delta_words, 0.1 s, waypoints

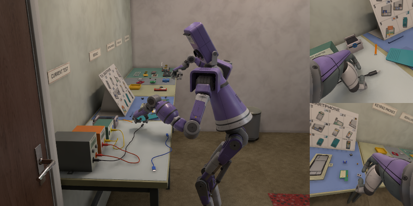R 168 565 2487, -16 95 -25, -85 0 53, 12, tips 17 28 107, 17 66 108, 6 43 74, -10 40 66. L -103 704 1838, 5 96 28, 98 0 -18, 12, tips 18 -28 107, 17 -66 108, 6 -43 74, -10 -40 66. Base. Camera 1667, -1 29 96, 100 2 0

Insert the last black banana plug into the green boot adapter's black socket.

R right 0 cw 1 close 1t500500499i500500500m500500500r500500500 L right 5 down 26 away 31 cw 4 open 1t500501499i500500500m500500500r500499499 B501500499
